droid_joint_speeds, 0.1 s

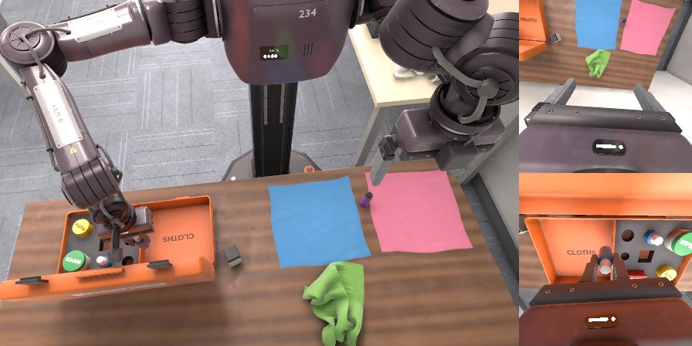R joints 105 72 -121 99 -73 2 111, 439 -408 117, 0 0 -100, 11 -99 0, 27. L joints 148 -2 -146 63 -85 74 126, 537 117 493, 0 0 -100, 0 100 0, 110. Torso joints 763. Base. Camera 770 -135 939, -50 5 -86, 12 99 -2

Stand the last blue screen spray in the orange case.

[-0.11, -0.09, 0.02, -0.57, 0.05, 0.10, -0.18, 0.78, 0.00, 0.01, 0.00, 0.01, 0.00, -0.01, 0.00, 0.00, 0.000, 0.000, 0.000, 0.00]
